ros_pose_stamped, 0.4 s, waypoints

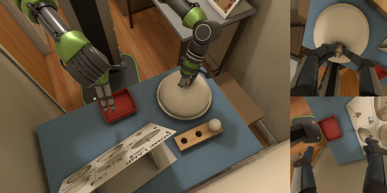R 562 80 271, 0 0 -100, 100 0 0, 126, tips 0 -75 146, 12 74 147, -12 74 147. L 524 391 146, -6 6 -100, 61 -79 -8, 14, tips 0 17 144, 12 -12 144, -12 -16 146. Base. Camera 932 168 868, -46 5 -89, 20 98 -5
right_pose: {position: {x: 0.5623, y: 0.0797, z: 0.2711}, orientation: {x: -0.707, y: -0.707, z: 0.002, w: 0.000}}
right_gripper: {position: 0.1261}
right_thumb: {thumb_x: 0.0000, thumb_y: -0.0749, thumb_z: 0.1456}
right_index: {index_x: 0.0115, index_y: 0.0736, index_z: 0.1467}
right_middle: {middle_x: -0.0115, middle_y: 0.0736, middle_z: 0.1467}
left_pose: {position: {x: 0.5243, y: 0.3913, z: 0.1460}, orientation: {x: -0.945, y: -0.326, z: 0.018, w: 0.037}}
left_gripper: {position: 0.0135}
left_thumb: {thumb_x: 0.0000, thumb_y: 0.0168, thumb_z: 0.1439}
left_index: {index_x: 0.0115, index_y: -0.0122, index_z: 0.1442}
left_middle: {middle_x: -0.0115, middle_y: -0.0155, middle_z: 0.1457}
base: {forward: 0.0000, left: 0.0000, turn_left: 0.000}

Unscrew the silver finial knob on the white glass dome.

right_pose: {position: {x: 0.5623, y: 0.0796, z: 0.2710}, orientation: {x: -0.707, y: -0.707, z: 0.001, w: 0.000}}
left_pose: {position: {x: 0.5227, y: 0.3916, z: 0.1479}, orientation: {x: -0.734, y: -0.678, z: 0.025, w: 0.026}}
left_gripper: {position: 0.0000}
left_thumb: {thumb_x: 0.0000, thumb_y: -0.0060, thumb_z: 0.1328}
left_index: {index_x: 0.0115, index_y: 0.0003, index_z: 0.1381}
left_middle: {middle_x: -0.0115, middle_y: 0.0026, middle_z: 0.1382}
base: {forward: -0.0005, left: 0.0002, turn_left: 0.001}
